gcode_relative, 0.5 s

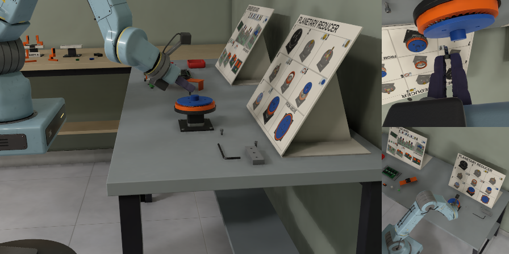R 555 -150 110, 74 33 -59, -41 91 -1, 7. Camera 469 -1267 349, 8 95 -29, 100 -9 -2

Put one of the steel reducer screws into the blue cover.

G91 G1 X-0.2 Y0.7 Z-10.7 A-0.2 B0.0 C0.3 S0.0
